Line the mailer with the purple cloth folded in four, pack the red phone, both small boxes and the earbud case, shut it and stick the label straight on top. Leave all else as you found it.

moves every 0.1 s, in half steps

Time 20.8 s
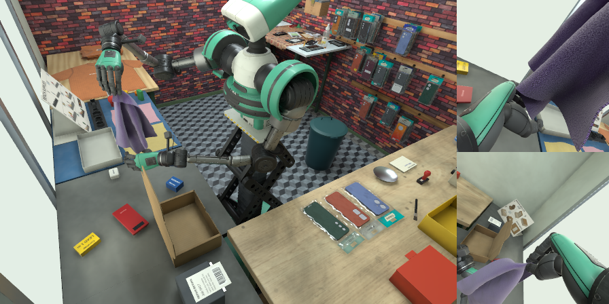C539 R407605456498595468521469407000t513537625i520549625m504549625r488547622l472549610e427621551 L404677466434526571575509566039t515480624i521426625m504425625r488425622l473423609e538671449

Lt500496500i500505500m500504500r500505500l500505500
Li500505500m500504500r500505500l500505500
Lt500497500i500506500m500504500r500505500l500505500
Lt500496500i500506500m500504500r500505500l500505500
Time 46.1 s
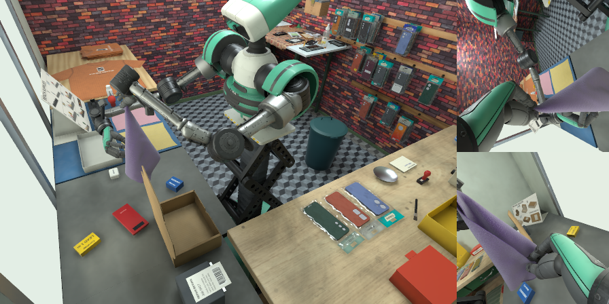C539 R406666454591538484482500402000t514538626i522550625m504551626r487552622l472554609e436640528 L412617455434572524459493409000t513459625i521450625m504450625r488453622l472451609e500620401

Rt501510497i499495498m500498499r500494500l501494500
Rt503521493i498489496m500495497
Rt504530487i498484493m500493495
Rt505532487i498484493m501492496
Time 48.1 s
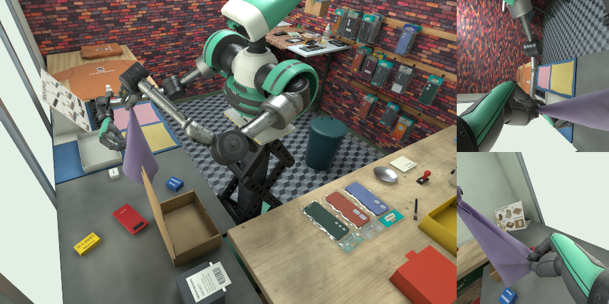C539 R397664459576554464461493408000t513541625i522548625m505551626r487547622l473549609e438643544 L416619455444582509487502401000t513459625i521450625m504451625r488453622l472451609e502620398

R480486527502524520500 L502508491510468482500
R484484531502524520500 L499512489511468483500
R489482535502524520500 L499514486513470485500
R493480536503524521500 L496516483513470485500
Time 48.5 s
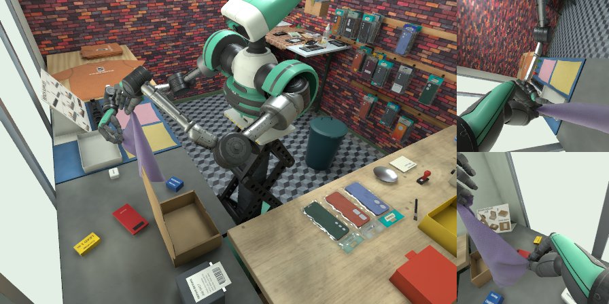C539 R393661465560564452447487416000t513541625i522548625m505551626r487547622l473549609e442645557 L416622452453588505510511401000t513459625i521450625m504451625r488453622l472451609e504621397

R495480537503526521500 L493518481513468485500
R493480536503526521500 L490518481513468485500
R496480536503524521500 L487518481513468485500
R500478534505524519500 L484518481514468483500
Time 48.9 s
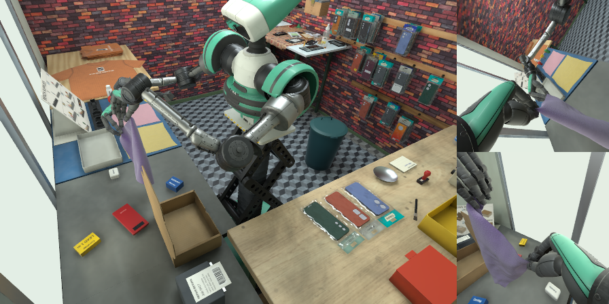C539 R391657473539574445435480427000t513541625i522548625m505550626r487547622l473549609e447643572 L414626448462593503535518408000t513459625i521450625m504451625r488453622l472451609e506623396

R506478534506524518500 L481518482516468487500
R509478533509524518500 L480518483518468491500
R511478533509524518500 L477518483518468494500
R515478531509524518500 L474518484518468494500
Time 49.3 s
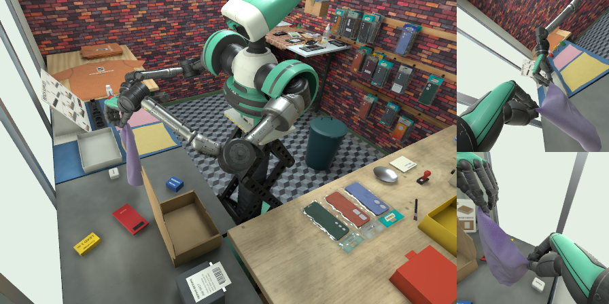C539 R392652480519581444425475438000t514541625i522548625m505550626r487547622l473549609e453636585 L409630445468594508556526421000t513459625i521450625m504451625r488453622l472451609e507626396

R518478531510524519500 L473520482519470493500
R520478530510524519500 L470522483519470493500
R516478527510522519500 L472522484519468493500
R512478526510522519500 L475522487519468495500
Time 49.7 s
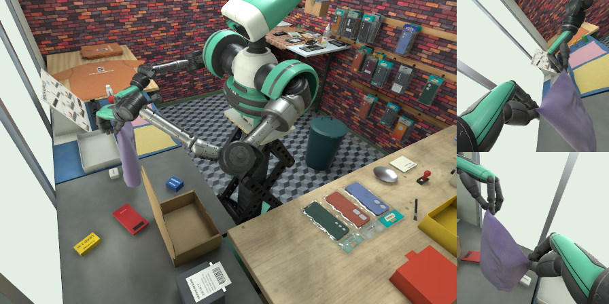C539 R395648486498586449420468449000t514541625i522548625m505550626r487547622l473549609e459629595 L403634442471595514574532441000t513459625i521450625m504451625r488453622l472451609e508629397

R507478526511524517500 L481518489520468498500
R503478524513526516500 L485518490518468500500e514518499
R500480521514526514500 L488518493520468501500e517520499
R496480520514524514500 L491520492520468501500
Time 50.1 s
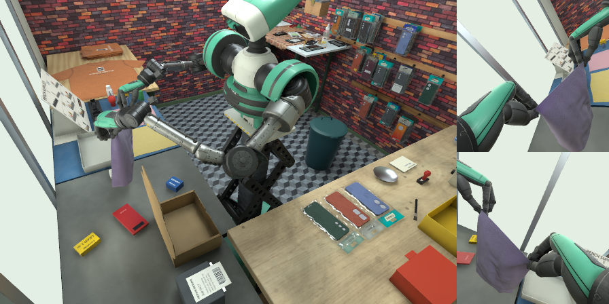C539 R395644491479589459416462462000t514541625i522548625m505550626r487547622l473549609e463632595 L400638440467592521585539464000t513459625i521450625m504451625r488453622l472451609e510633397

R493482518516524516500 L492520494519468503500
R493484515513524516500 L494516495519470503500
R495488512509514511500 L497510495512480502500
hold
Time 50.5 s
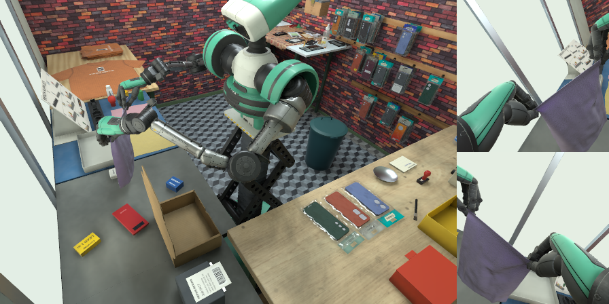C539 R394641494467589469415458469000t514542625i522549625m505550626r487547622l473549609e461633594 L398641440462589525589543484000t513459625i521450625m504451625r488453622l472451609e513638399

L500498497
R499502502500500500500
hold
hold
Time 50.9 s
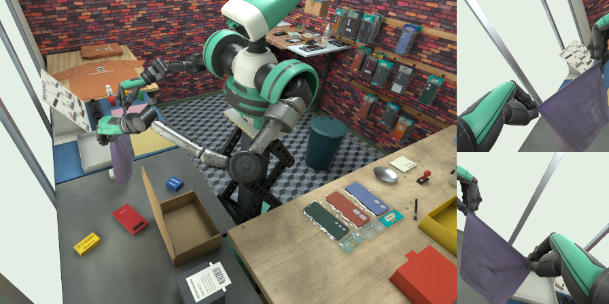C539 R394641494466589469415457470000t514542625i522549625m505550626r487547622l473549609e461633594 L398641440462589524589543484000t513459625i521450625m504451625r488453622l472451609e513638399

hold
hold
hold
hold
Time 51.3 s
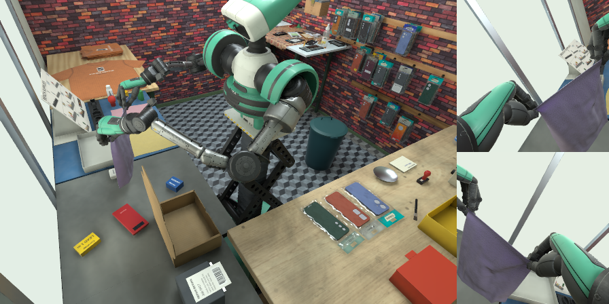C539 R394641494466589469415457470000t514542625i522549625m505550626r487547622l473549609e461633594 L398641440462589524589543484000t513459625i521450625m504451625r488453622l472451609e513638399

hold
hold
hold
hold
hold
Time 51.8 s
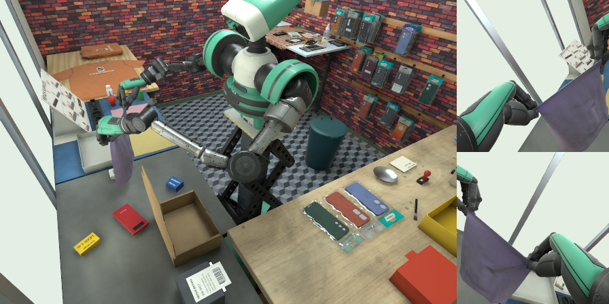C539 R394641494466589469415457470000t514542625i522549625m505550626r487547622l473549609e461633594 L398641440462589524589543484000t513459625i521450625m504451625r488453622l472451609e513638399

hold
hold
hold
hold
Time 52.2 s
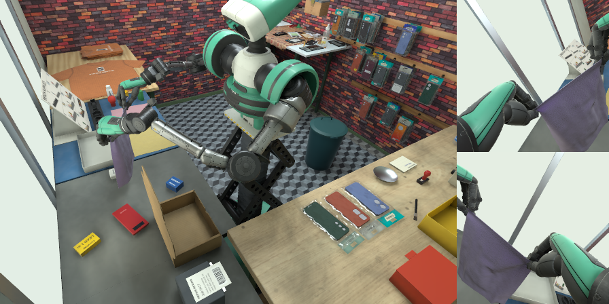C539 R394641494466589469415457470000t514542625i522549625m505550626r487547622l473549609e461633594 L398641440462589524589543484000t513459625i521450625m504451625r488453622l472451609e513638399

hold
R492532501497488497500 L493538496
R484562500494478495500e530508515 L487576497
R493576502492474491500e531502519 L496592499500500497500
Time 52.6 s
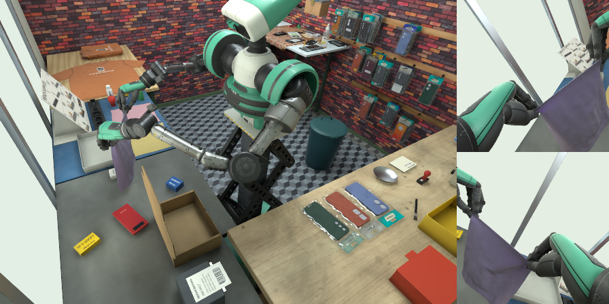C539 R393647494470589465416458464000t514542625i522548625m505550626r487547622l473549609e464634595 L397648440462589525589543484000t513459625i521450625m504451625r488453622l472451609e514641400

R512572505495476488500e527490520 L513582500500500494500
R539566507500476482500e522478524 L540570502496500489500
R562558508504478477500e519472524 L563560503496500486500
R573558507505482475500e519478521 L573558504497500485500
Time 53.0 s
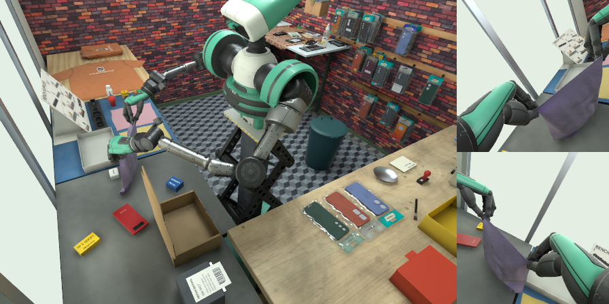C539 R400661495488591461419468451000t514542625i522548625m505550626r487547622l473549609e468630599 L404664441468592523592537484000t513459625i521450625m504451625r488453622l472451609e521646400

R576558506505486478500 L573558504497500485500
R574562508507490482500 L574562505496502483500
R574564508509496484500 L574566505497502485500
R574564508509498486500 L573566504497502485500
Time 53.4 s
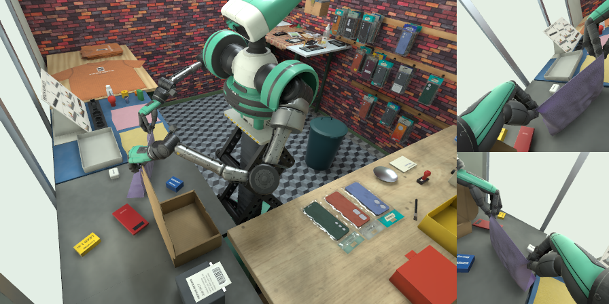C539 R416674496502594465419481445000t514542625i522549625m505551626r487547622l473549609e475631601 L420677442477595522595527483000t513459625i521450625m504451625r488453622l472451609e532651398

R573564507507498488500 L571566502497500485500
R570564507507498488500 L571564502496500486500
R564560507507500488500 L566562503498502487500
R543538505505500491500 L543540502499502492500
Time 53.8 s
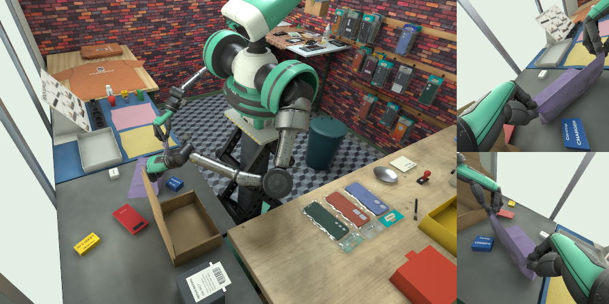C539 R431687497510595470418491444000t514542625i523549625m505551626r487547622l473549609e483635602 L434690443486597520597518483000t513459625i521450625m504451625r488453622l472451609e543654397

hold
hold
hold
hold
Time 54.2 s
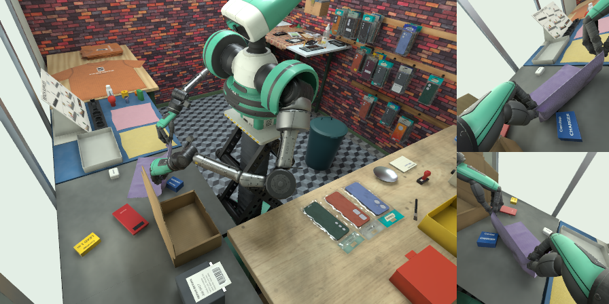C539 R433689497512595471418493444000t514542625i523549625m505551626r487547622l473549609e484636602 L436692444487597520597516483000t513459625i521450625m504451625r488453622l472451609e544654397

L501500496498500499500
hold
R489498501500500503500 L490496497494492500500
R472496500499504507500 L474492497490480502500
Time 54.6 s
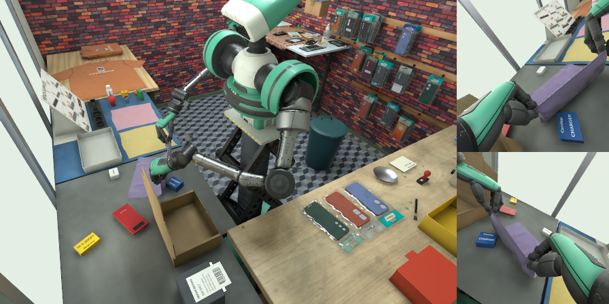C539 R431688497510595471417492444000t514542625i523549625m505551626r487547622l473549609e483636601 L435691443486597517598517487000t513459625i521450625m504451625r488453622l472451609e544654397

R457494498498506509500 L463490497486472504500
R450496497496506507500 L457492498485468506500
R446502496498506509500 L453496497488472505500
R446508496498508512500 L450504497490480505500
